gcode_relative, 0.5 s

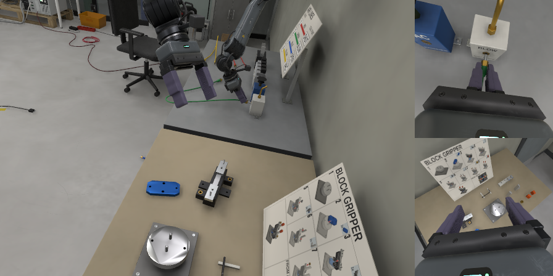R 414 -508 1240, 64 -31 -70, -26 -95 18, 94. L 373 189 881, 59 16 -79, 25 -97 0, 14. Base. Camera 625 -1010 1556, -25 75 -62, 90 41 13

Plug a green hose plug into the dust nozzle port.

T2 G91 G1 X7.9 Y2.1 Z-0.4 A0.3 B-0.4 C0.0 S0.0
